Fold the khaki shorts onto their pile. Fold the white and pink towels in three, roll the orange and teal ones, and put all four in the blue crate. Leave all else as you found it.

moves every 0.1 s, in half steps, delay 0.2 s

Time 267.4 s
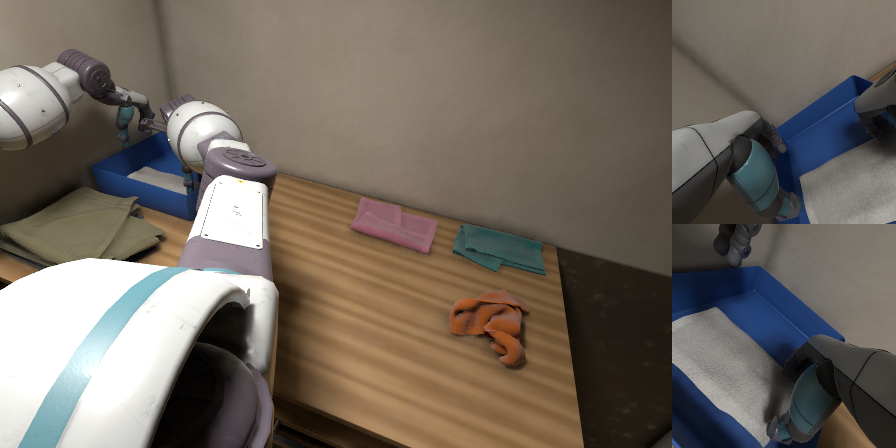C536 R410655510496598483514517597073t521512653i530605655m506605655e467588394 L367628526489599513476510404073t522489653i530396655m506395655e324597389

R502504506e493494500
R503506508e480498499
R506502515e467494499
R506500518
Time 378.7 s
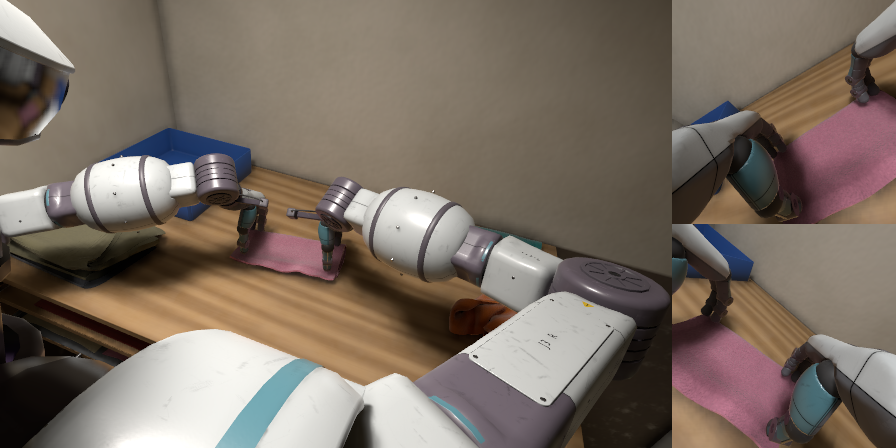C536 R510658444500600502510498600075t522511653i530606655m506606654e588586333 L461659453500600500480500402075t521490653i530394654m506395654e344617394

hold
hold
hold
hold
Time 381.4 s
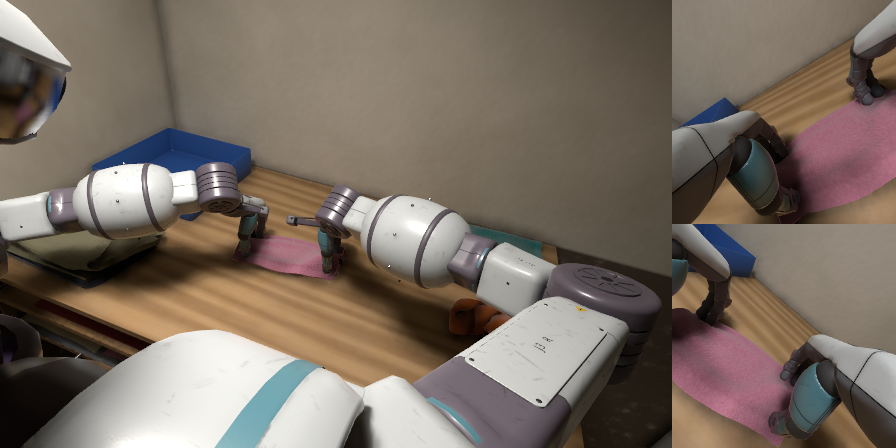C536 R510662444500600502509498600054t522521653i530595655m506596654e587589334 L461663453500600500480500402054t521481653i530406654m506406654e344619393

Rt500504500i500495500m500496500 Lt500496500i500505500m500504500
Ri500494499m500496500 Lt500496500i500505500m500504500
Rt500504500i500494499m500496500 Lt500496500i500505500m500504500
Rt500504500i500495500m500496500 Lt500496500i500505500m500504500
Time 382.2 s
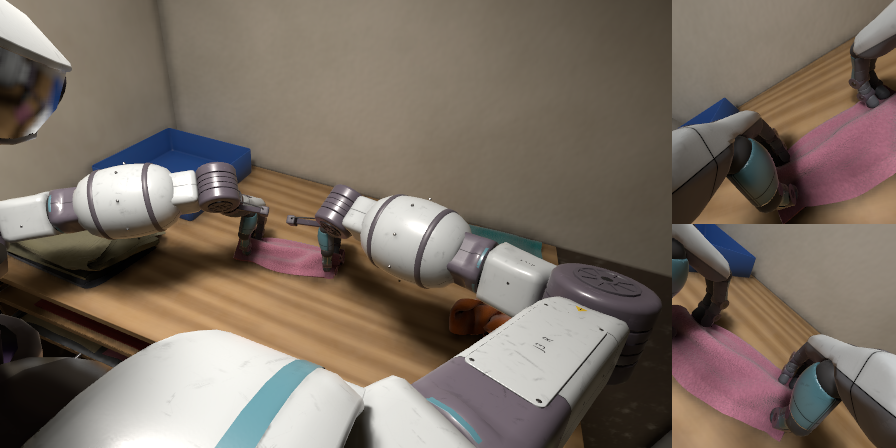C536 R510662444500600502509498600040t522526653i530586655m506587654e587589334 L461663453500600500480500402040t521475653i530416655m506414654e344619393

Rt500505500m500496500 Lt500495500i500506500m500506500
Rt500505500i500494500m500494500 Lt500495500i500506500m500506500
Rt500505500i500493500m500494500 Lt500495500i500507500
Rt500506500i500493500 Lt500494500i500507500m500506500
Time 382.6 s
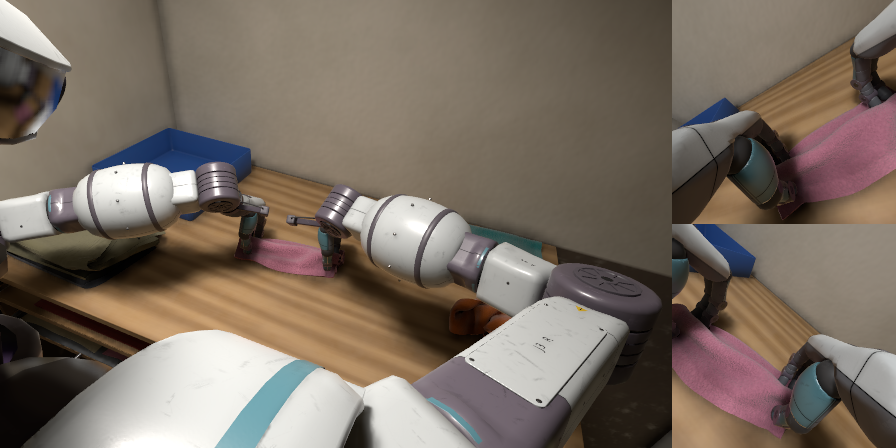C536 R510662444500600502509498600032t522530653i530581655m506583655e587589334 L461663453500600500480500402029t522470653i530422655m506419655e344618393

Ri500492499m500494499 Li500507499m500506499
Rt500507499i499491499m500494499 Lt499493499i499508499m500506499
Rt499507499i499491499m500494499 Lt499497499i499508499m500506499
Rt499503499i500497499m500495500 Li500508499m500506499
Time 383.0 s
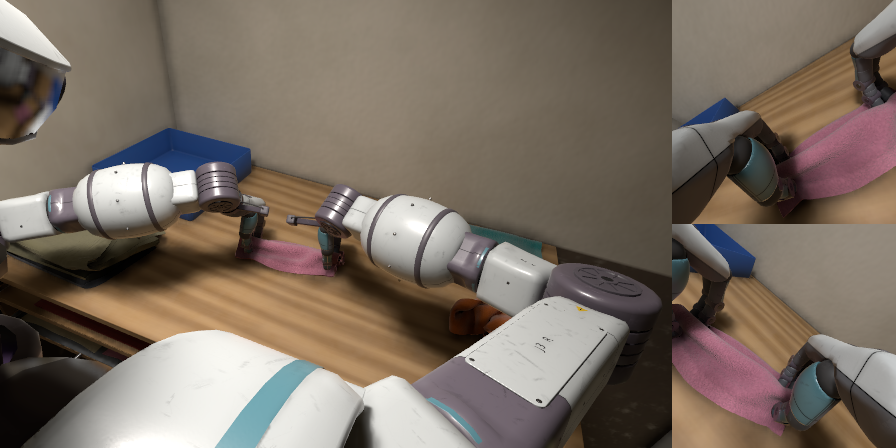C536 R510662444500600502509498600023t522533654i530576656m506578655e587589334 L461663453500600500480500402020t522466654i530428656m506424655e344618393

Rm500495500 Li500503499m500506500
Rm500494500 Lm500506500
Rm500493499 Lm500506500
Rt500509498i499494498m500497498 Li500504499m500502499
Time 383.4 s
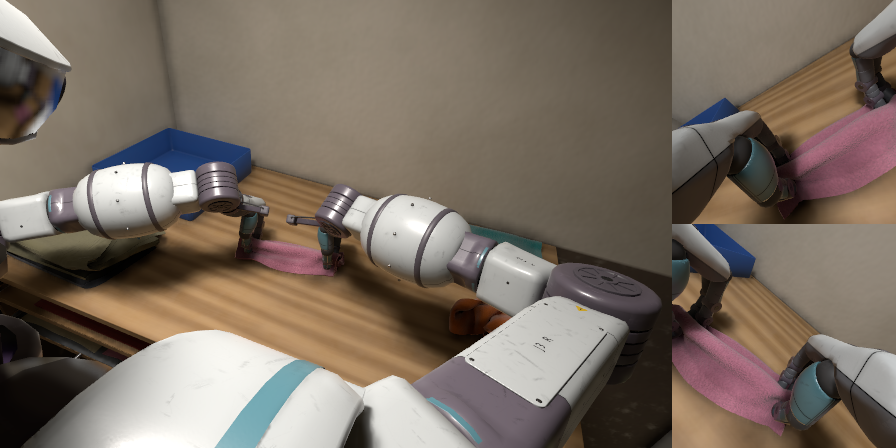C536 R510662444500600502509498600019t522534654i530573655m506574655e587589334 L461663453500600500480500402016t522467654i530433656m506429655e344618394

Rt501523494i499486495m500494496 Lt501483496i499512496m500505497
Rt503535488i499478491m501490494 Lt502470491i499520492m500509494
Rt503536487i499478491m501488495 Lt504461486i499525488m501513493
hold
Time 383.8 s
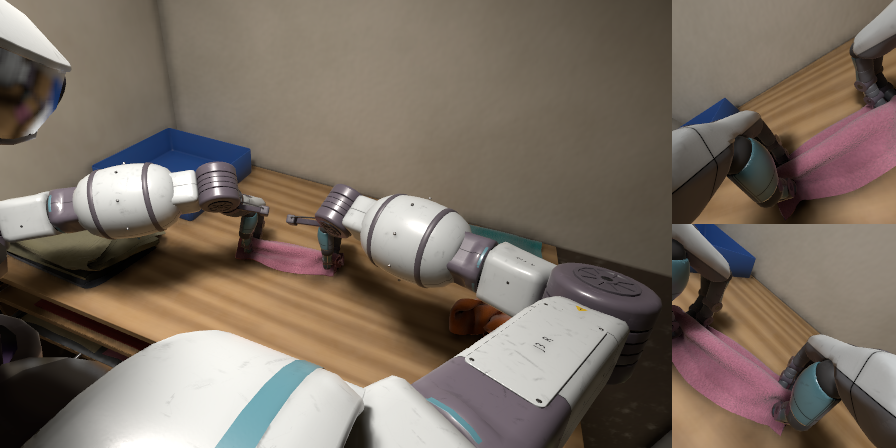C536 R510662444500600502509498600015t522536653i530571654m506571654e587589334 L461663453500600500480500402014t522467654i530433655m506431655e344618394

Rt503533487i500479491
Rt504534487i501478491m501488495 Li500524489
Ri500477491 Lt504464487i500525489m500512495
hold
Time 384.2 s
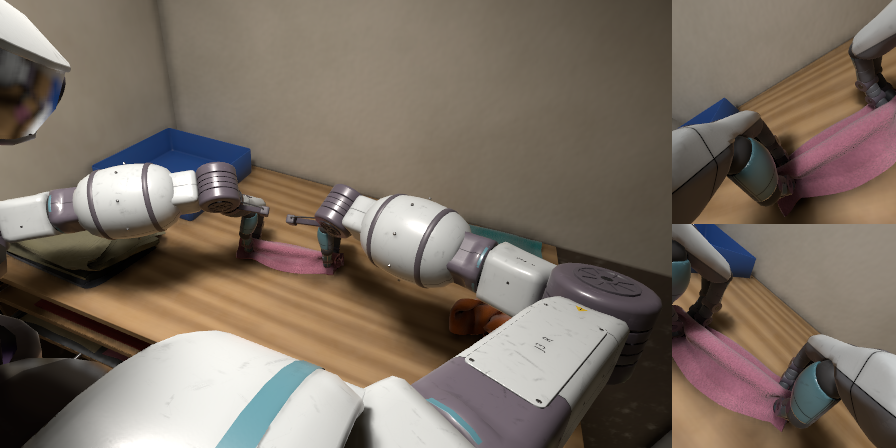C536 R510662444500600502509498600009t522540653i529569654m506570654e587589334 L461663453500600500480500402008t521463653i528435655m507433654e344619393

Rt503535486i499477490m500487494
Rt504536486i503477490 Lt503462486i498526488m501513494
Ri501476490
R500502500i493479491m500488495 L500500503i498526488
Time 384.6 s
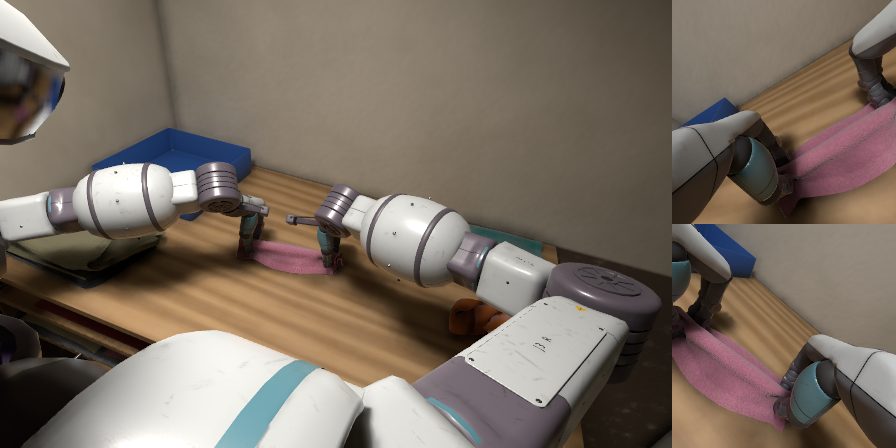C536 R510662444500600502509498600008t522539653i528568654m507569654e587589334 L461663453500600500480500402008t522463653i530435655m506434654e344619393

R501496502i496477490 L500494503i498527488m500514494
R504488502500500500500t503537485i501476489m501488495 L500486503
R504478502t503538485i498476489m502487495 L500478503t503461485
R502468503m502487494e506478501 L499468506t504460484m500514493
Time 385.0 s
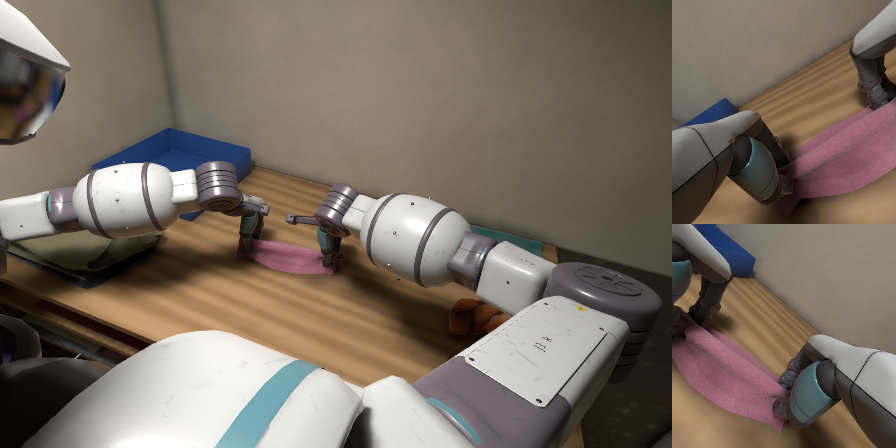C536 R510661444500600502509498600007t523539653i531567655m505567654e587589334 L461662453500600500481500402008t522463654i530436655m507434655e344618394

R502462506501500502500e504476502 L499462508501502502500t504459484
R501458509501502502500t503539485i498475489e502478503 L499458513
R501460512501502502500e501480504 L500460514501502502500
R502462513501502502500t502539484 L502464516501502502500
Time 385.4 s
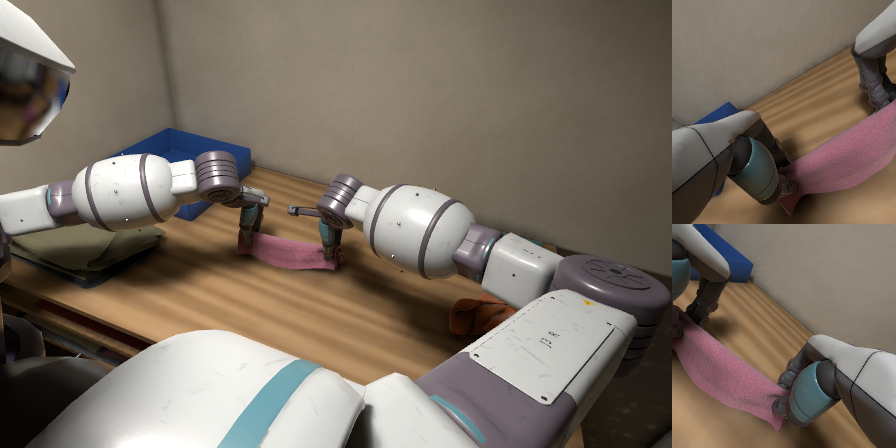C536 R510656445500600503509497600007t524539654i531567655m507566655e588585334 L461656454500600501480500402007t522464654i530437655m506436655e345616395

R500466514501502502500t502540484m500486494 L501466519503502500500
R500468517501502502500i497475488 L501470522503502500500e504480512
R498472521503502500500 L498474526501502502500
R496474525503504500500t503541483i497474488m501486493 L497472534502504503500
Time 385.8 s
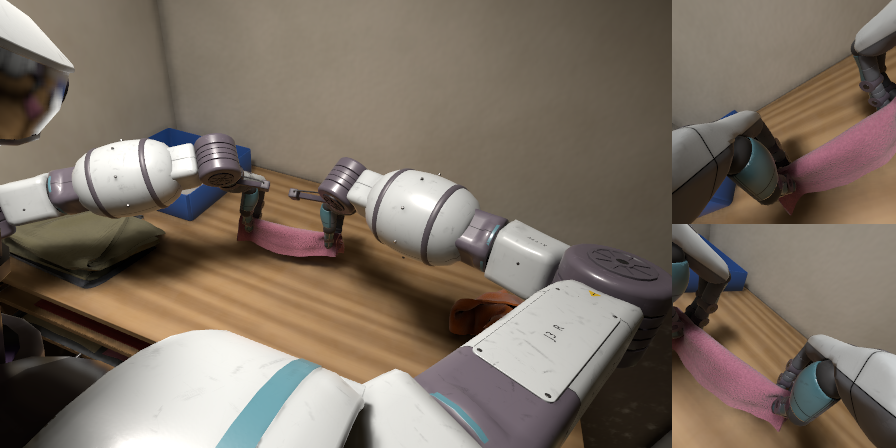C536 R510648447499600504511497599007t524539654i532566655m507566655e588582335 L461649457499600502479502402007t522464654i529436655m505436655e346613397

R495474531503504500500 L496474540502504503500
R491474536501504502500 L495474548503504500500
R490476541501506502500 L493476552503506500500
R488476545503506500500i498474488e473486531 L492474557504506502500
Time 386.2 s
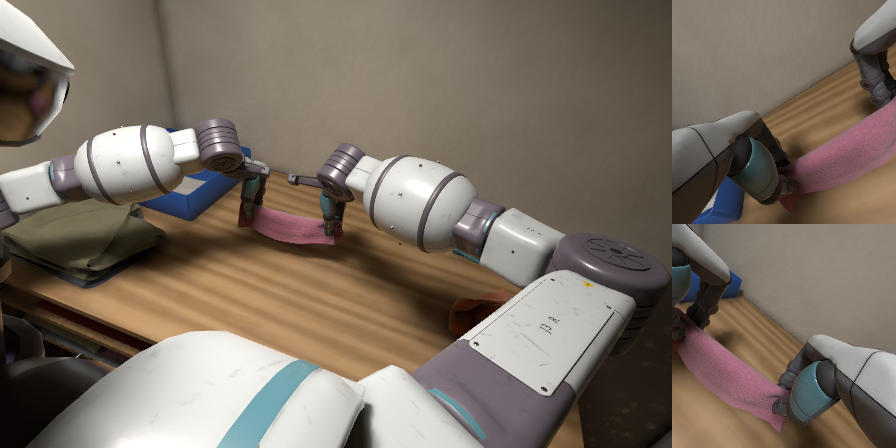C536 R509642452498600506513495599006t523539654i530566655m504565655e586580338 L461642464497600504476503403007t522464654i529436655m505436655e347609400

R486476549503506500500e470486534 L491476563504506502500
R485476552504508502500e467488536 L492478569504508502500
R485484555503508500500 L490482573504508502500
R482482562504508499500t504542483 L489480579504508502500
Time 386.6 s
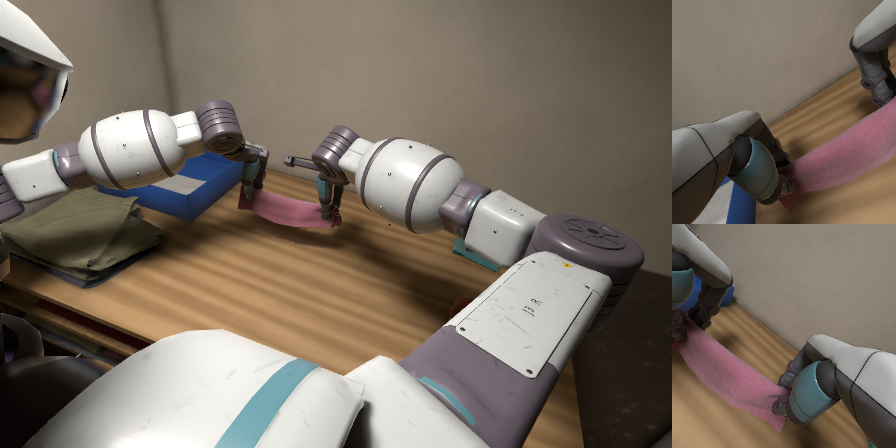C536 R507636462497600507517494598006t522539654i530565655m504565655e580577344 L459637476496600506473505404007t522464654i529436655m505436655e349605402

R481480567506508501500 L488480584504510502500
R479482571504510502500 L486484591506510501500e522480517
R479486574503510500500m503486493 L487486595507510503500e524478517
R475488576504510499500 L486486598507510503500i499527487
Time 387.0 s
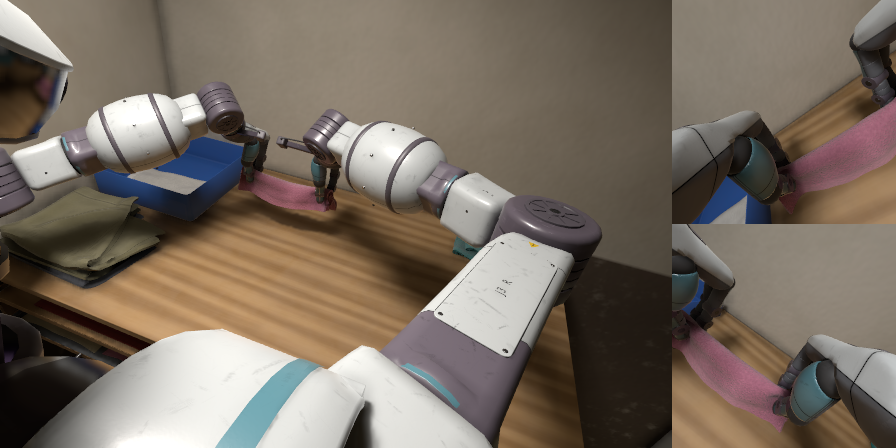C536 R503632475496600509523492597006t522539654i530565655m504565655e571577353 L457633493495600508466506406007t523464654i529436655m505436655e353602405

R477488578506510501500m502485493e433492547 L484488599507510503500
R477492575506510501500e431492544 L485494596506510501500
R480494568506510501500 L488494590506508501500
R482496557504508499500 L489496574506508501500
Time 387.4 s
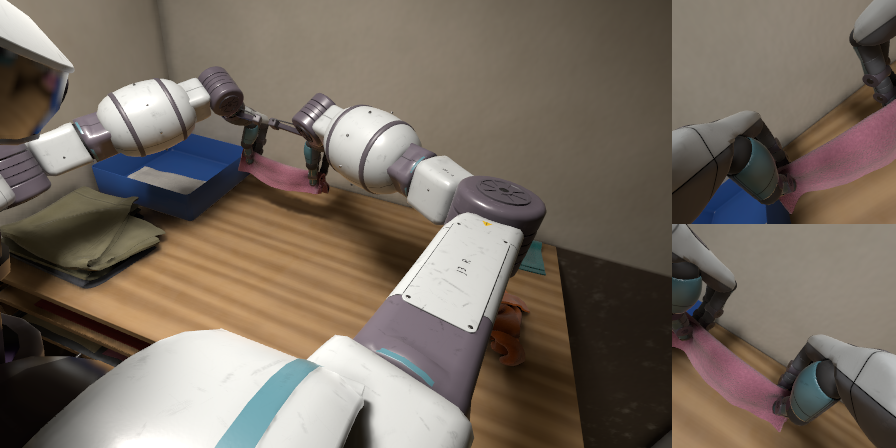C536 R499629488496599511529491595007t522539654i530565655m507566656e558576363 L454630510493599511461508408007t523463654i529436655m505436655e360597409

R488498542504506499500 L490498556507506503500
R494498529504504499500 L492500537504504502500
R497500517 L496498522
R502500506502502499500 L498498511
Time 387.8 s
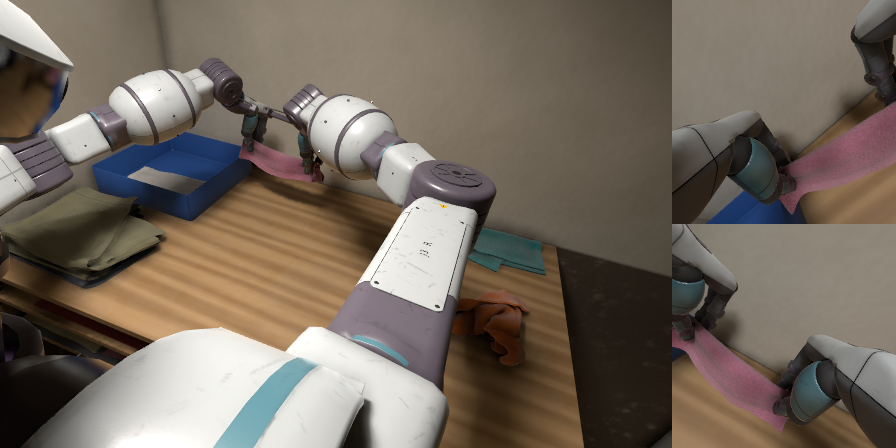C536 R494628502496599513535490593007t521539654i530565655m506566656e545575370 L452629528493599513455509411007t523463654i529435655m505436655e369594413

Ri498474488 L500502503503500500500
R502500499
hold
Ri497474488
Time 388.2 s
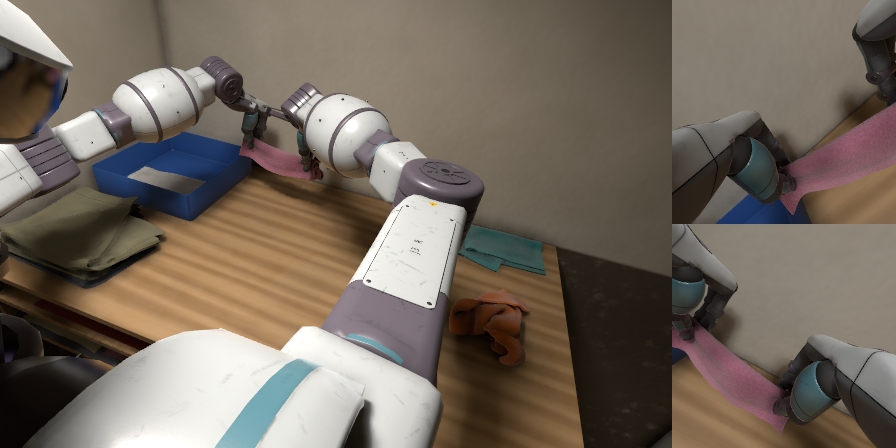C536 R493628505496599514537488592007t521539654i530565655m506566656e542575371 L451628532493599515454510412007t523463654i529435655m505436655e371593413

hold
B499503508
B498508523
B497515542
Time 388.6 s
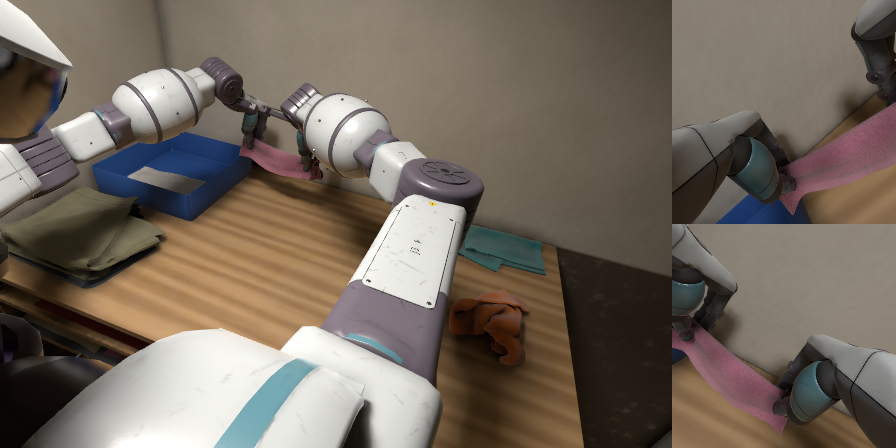C536 R493628505496599514537488592006t521538654i530564655m506566656e542575371 L451629532493599515454510412007t523463654i529435655m505436655e371594413

B495521556
B494524563
B494523562
B495519553
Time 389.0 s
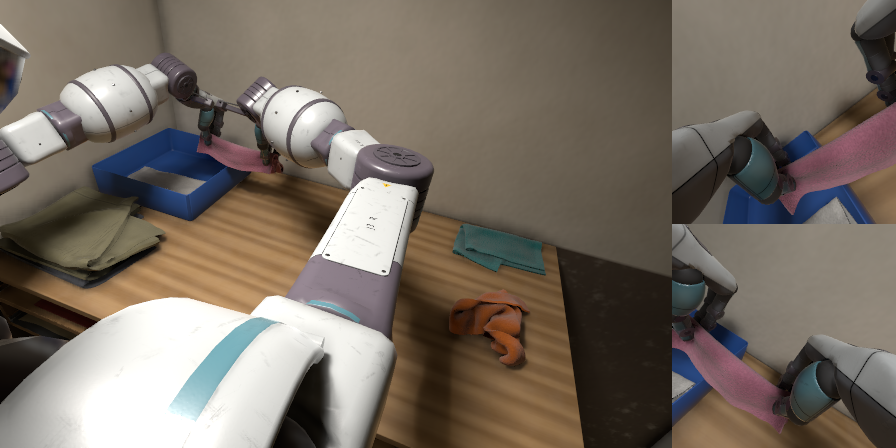C536 R456628511494599514524488596006t522538654i530565655m506565656e526576382 L411629532490598514466510407007t523463654i529436655m505436655e351593406

B497513537
Rt503543483 B498506518
hold
hold
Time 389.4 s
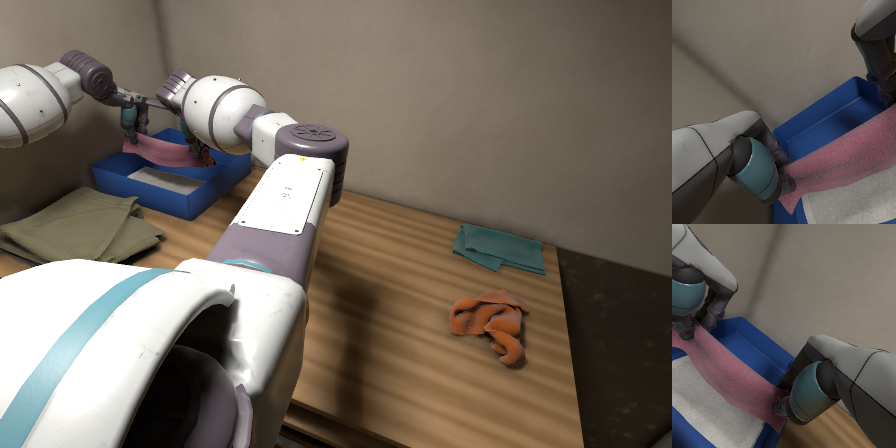C536 R415628511494599513511488599006t523538655i530565656m506565656e498575395 L367629526490599513478511403007t522463654i529436655m505436655e322594391

Ri498473487m501485492
hold
hold
hold
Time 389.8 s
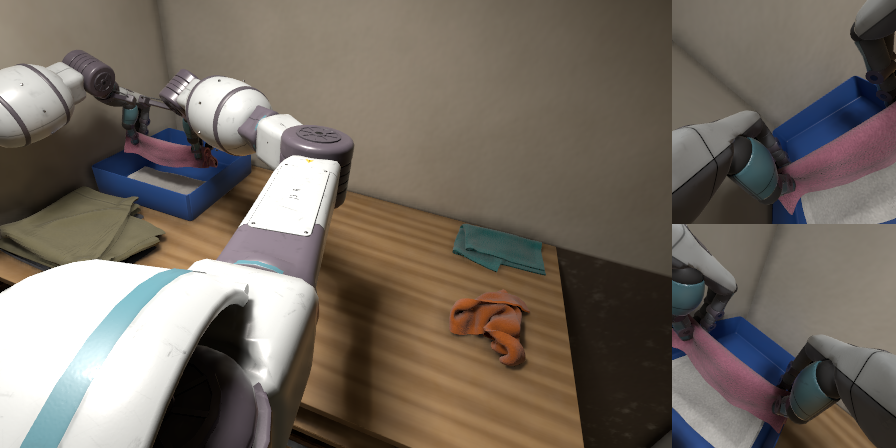C536 R416628511493599513511488599006t523539655i530565656m507565656e498575395 L368629526489599513479510403007t522463654i529436655m505436655e321594390

hold
hold
R501504504 L501504504
R496510508 L496510508
